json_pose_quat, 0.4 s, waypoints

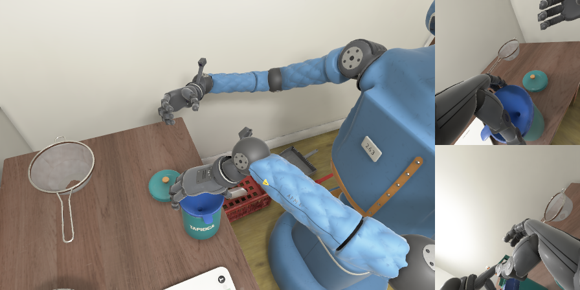R 613 -320 995, 8 96 26, 100 -8 0, 50, tips 17 14 123, 27 80 124, 6 81 124, -16 80 121. L 636 -104 905, -7 -5 -100, -92 40 5, 96, tips 17 18 120, 30 -112 120, 6 -108 124, -18 -105 121. Camera 749 224 1491, -27 -60 -76, -93 37 4
{"right": {"position": [0.613, -0.320, 0.995], "rotation": [0.537, -0.450, -0.412, -0.583], "gripper": 0.050, "thumb": [0.017, 0.014, 0.123], "index": [0.027, 0.080, 0.124], "middle": [0.006, 0.081, 0.124], "ring": [-0.016, 0.080, 0.121]}, "left": {"position": [0.636, -0.104, 0.905], "rotation": [0.044, 0.548, -0.835, 0.001], "gripper": 0.096, "thumb": [0.017, 0.018, 0.120], "index": [0.030, -0.112, 0.120], "middle": [0.006, -0.108, 0.124], "ring": [-0.018, -0.105, 0.121]}}

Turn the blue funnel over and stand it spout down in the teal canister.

{"right": {"index": [0.027, 0.081, 0.124], "middle": [0.006, 0.081, 0.125], "ring": [-0.015, 0.080, 0.121]}, "left": {"position": [0.626, -0.099, 0.941], "thumb": [0.017, 0.033, 0.110], "index": [0.032, -0.130, 0.107], "middle": [0.006, -0.125, 0.113], "ring": [-0.020, -0.123, 0.111]}}
